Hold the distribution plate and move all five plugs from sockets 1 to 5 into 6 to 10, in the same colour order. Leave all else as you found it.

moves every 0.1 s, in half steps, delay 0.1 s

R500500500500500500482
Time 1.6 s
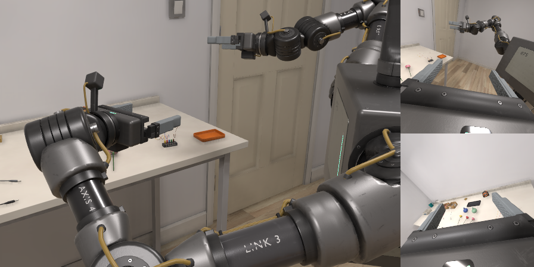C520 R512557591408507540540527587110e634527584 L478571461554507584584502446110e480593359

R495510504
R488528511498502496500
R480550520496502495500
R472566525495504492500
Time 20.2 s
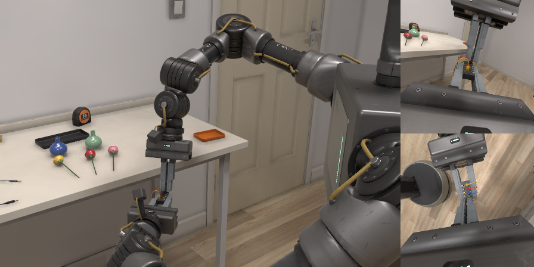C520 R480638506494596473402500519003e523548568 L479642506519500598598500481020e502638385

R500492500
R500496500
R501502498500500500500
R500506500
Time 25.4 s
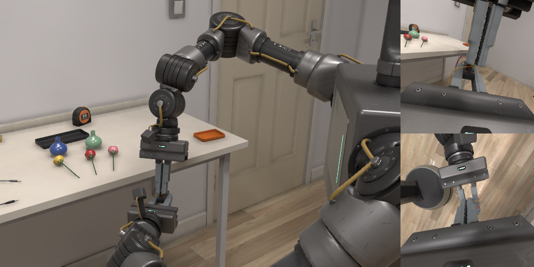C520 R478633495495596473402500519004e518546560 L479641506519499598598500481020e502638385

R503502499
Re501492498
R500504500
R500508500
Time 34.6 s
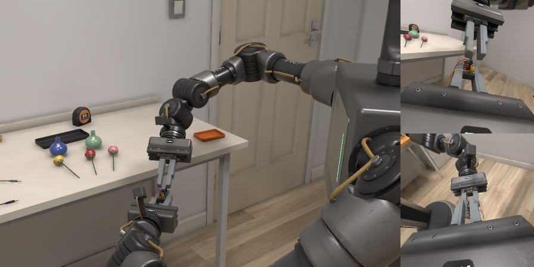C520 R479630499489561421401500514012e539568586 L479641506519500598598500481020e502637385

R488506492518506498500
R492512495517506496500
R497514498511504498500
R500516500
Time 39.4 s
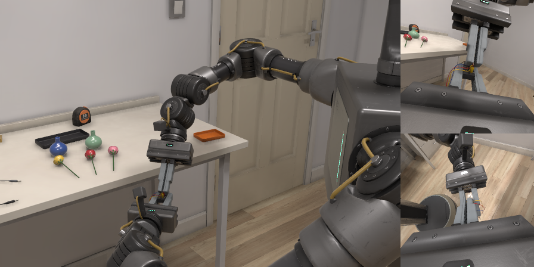C520 R479634497487570430402500519003e536567584 L479641506519500598598500481020e502637385

hold
hold
R500500500500500500510
R500500500500500500509
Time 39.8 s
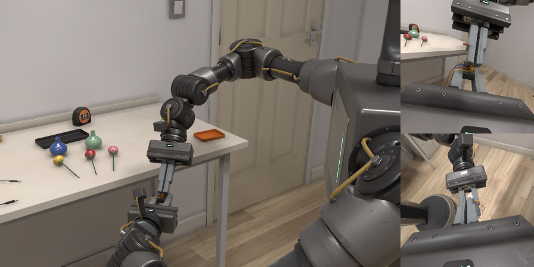C520 R479635497486570430402500519003e536567584 L479642506519500598598500481020e502637385

hold
hold
hold
R500490500
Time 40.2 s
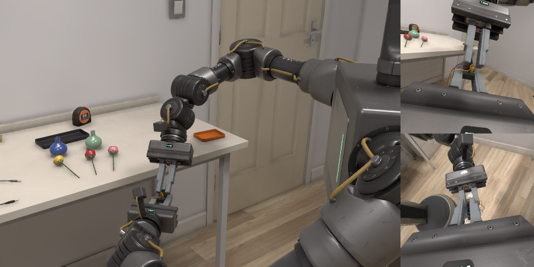C520 R479635498487570430402500519012e536567584 L479641506519500598598500481020e502637385

R500480500
R498476503
R499478509
R495486518
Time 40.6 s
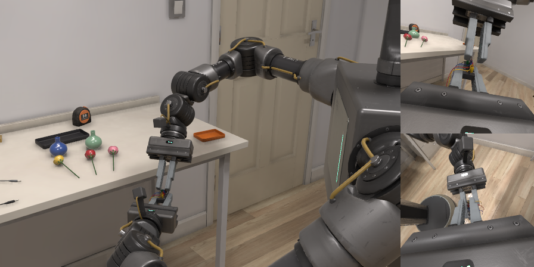C520 R479631498486570430402500519012e537565585 L479641506519500598598500481020e502637385

R493494526
R493504522e505490503
R498512511e502498501
R499514502
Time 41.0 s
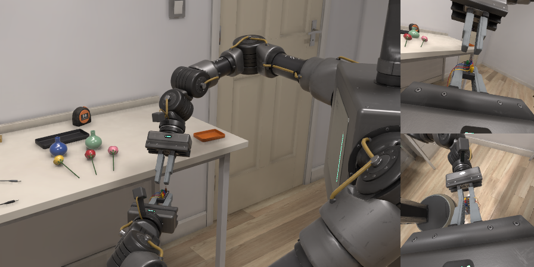C520 R477631502486570430402500519012e538564585 L479642506519500598598500481020e502638385

R498516499
R499514497
R501514496
R501508496
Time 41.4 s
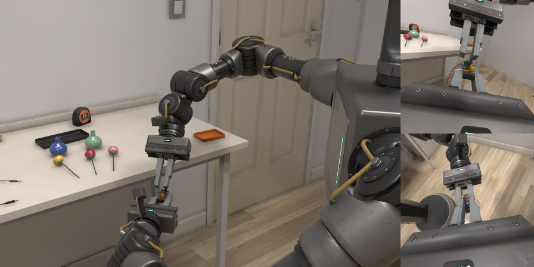C520 R477634502487570430402500519012e537566585 L479641506519500598598500481020e502638385

R502506497
hold
R502502501502500501488
hold
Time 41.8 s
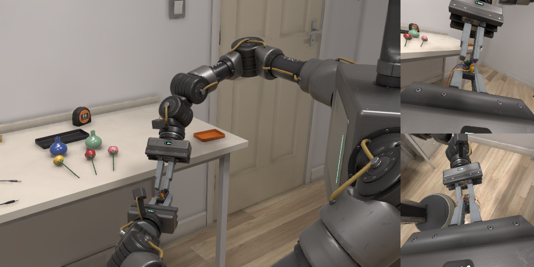C520 R478635502486570430402500519012e537566585 L479642506519500598598500481020e502638385

hold
hold
hold
hold
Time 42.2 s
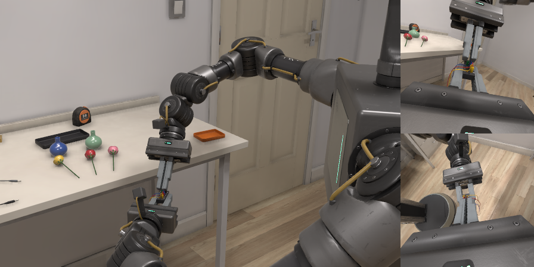C520 R478635502486571431402499519003e537566585 L479642506519500598598500481020e502638385

hold
hold
hold
R500494500
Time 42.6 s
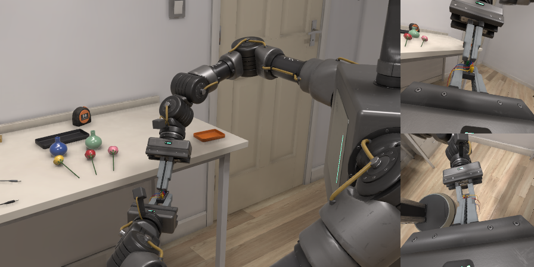C520 R478635502486571431402499519003e537566585 L479642506519500598598500481020e502638385

R500486500
R500482500
R500480500
R501484498498500499500
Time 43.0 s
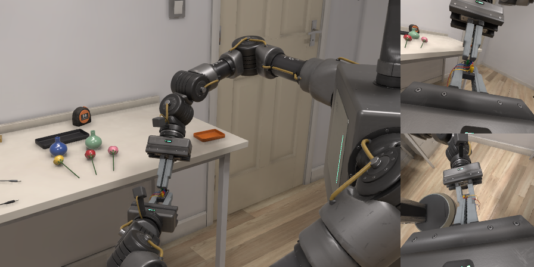C520 R478633502486571431402499519003e538564585 L479641506519499598598501481020e502638385

R503490499
R508498498
R511502498
R508506498
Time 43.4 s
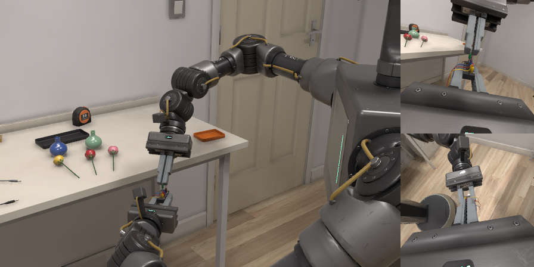C520 R479631502486571430402500519003e539564586 L479641506519500598598500481020e502638385

R506508499
hold
hold
hold
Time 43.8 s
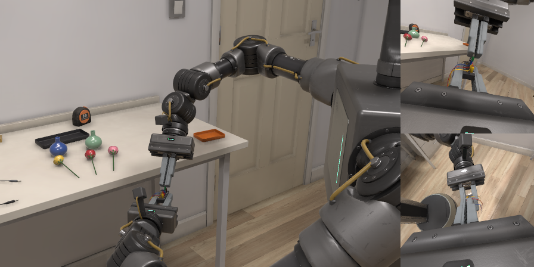C520 R480632501486571430402500519003e539565586 L479641506519500598598500481020e502638385

hold
R500502500
R500506500
R500510500
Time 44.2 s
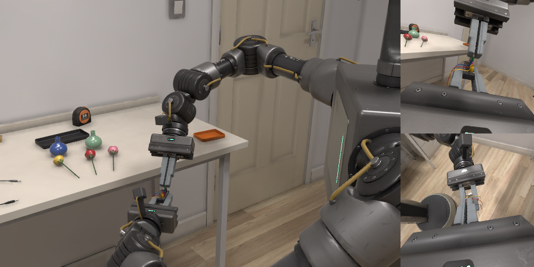C520 R480632501486571430402500519003e539565586 L479641506519500598598500481020e502638385

R500512500
R500520500
R502524501
R502522501
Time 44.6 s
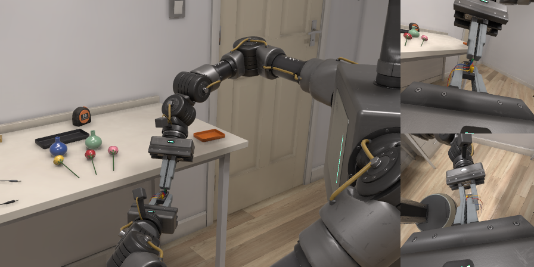C520 R480634501487570430402500519003e539566586 L479642506519501598598500481020e502638385

R502514501
R500500500
R500492500
hold
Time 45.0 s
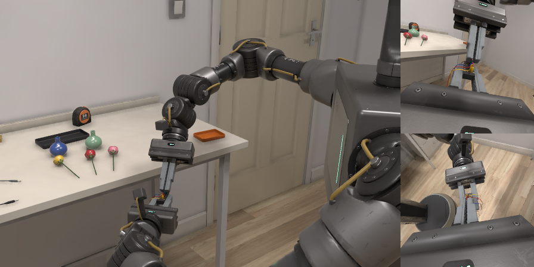C520 R480635501486570430402500519003e539566586 L479642506519500598598500481020e502638385

R501502498
hold
hold
hold
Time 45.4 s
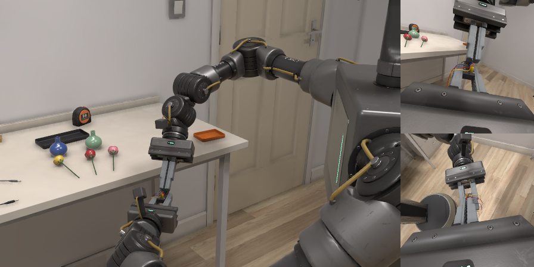C520 R480634501486570430402500519003e538566586 L479641506519500598598500481020e502638385

hold
R500502500500500500512
hold
hold
hold
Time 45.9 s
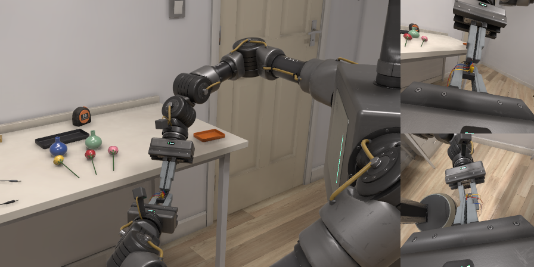C520 R480635501487570430402500519014e538566586 L479641506519500598598500481020e502638385

R501496498
R500484500
R500470500500502500540
R499470502501510498540
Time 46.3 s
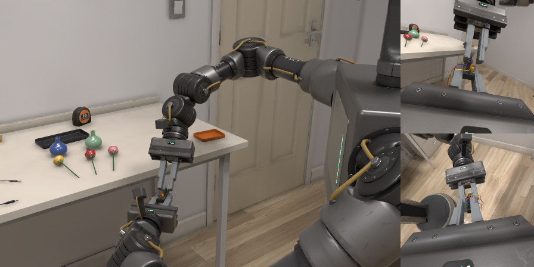C520 R480634501486570430402500519015e539566586 L479641506519500598598500481020e502638385

R498480499503520495533
R497490498504528493500
R497496498504532493500
R496502499507536493500e502486501
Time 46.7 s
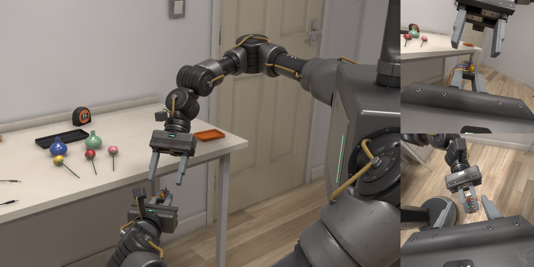C520 R479629501479573435406503534062e541564587 L479641506519500598598500481020e502638385

R497502498507536493500
R497500498505536492500
R497502498505536492500
R496502499504538493500
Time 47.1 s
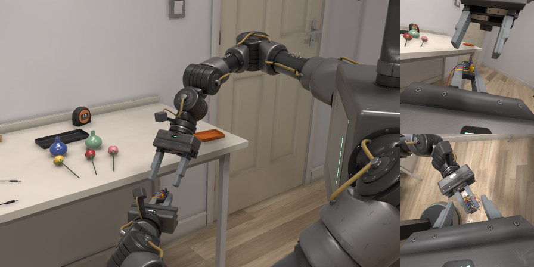C520 R478630501467577445418506556062e539561586 L479641506519500598598500481020e502638385

R497502501504538493500
R498502499505536492500
R498502499505536492500
R498502499507536493500
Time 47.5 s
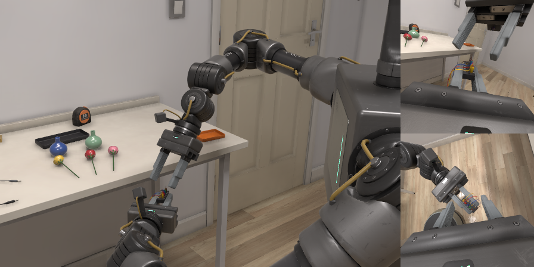C520 R478630501460580455433508574062e537559584 L479641506519500598598500481020e502638385

R498502499507536493500
R498502499505536492500
R500502500505538492500e463462457
R499502502505538492500
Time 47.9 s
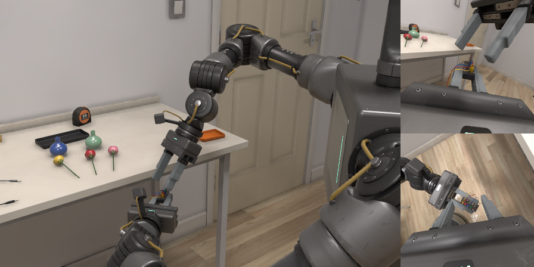C520 R477631501454584470454507589062e530555577 L479641506519500598598500481020e502638385

R500500500505536492500
R500502500505536492500
R502502501507538493500
R502502501507538493500
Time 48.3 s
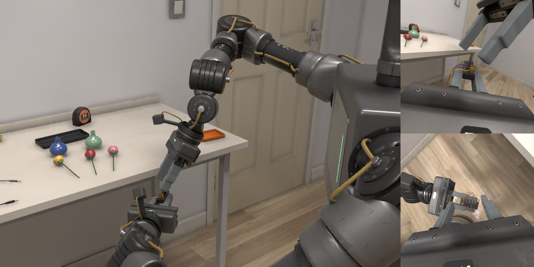C520 R477631501454588487483506598062e521547564 L479642506519500598598500481020e502638385

R501502498505536492500
R501502498505534492500
R502504501505532492500
R502516501504526493500
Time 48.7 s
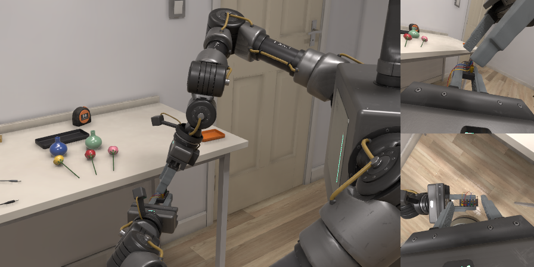C520 R477632501457590501508502600062e515542553 L479641506519500598598500481020e502638385

R502530501503518495500
R503536499501510498500
R502530501
R500518500
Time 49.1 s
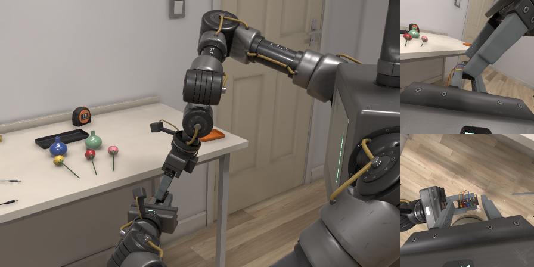C520 R478637501460591508519500598062e512546549 L479642506519500598598500481020e502638385

hold
hold
R500498500500498500476
hold
